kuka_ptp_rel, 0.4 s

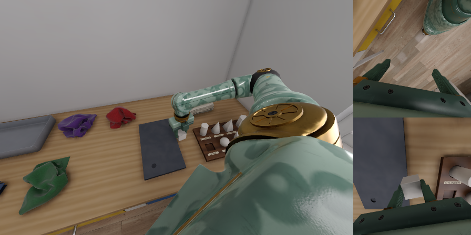R joints 55 77 -73 121 95 -88 93, 354 -363 85, 1 0 -100, -37 -93 0, 41. L joints 87 94 -90 137 115 -100 -17, 296 380 194, -1 0 -100, -100 3 1, 110. Torso joints 342. Base. Head -49 46. Camera 118 -61 599, 46 -52 -72, -75 -66 0

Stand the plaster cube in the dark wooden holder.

R: PTP_REL {A1 -6.56, A2 12.84, A3 -2.62, A4 11.36, A5 -8.74, A6 11.28, A7 4.74}
R: GRIP(32.6)
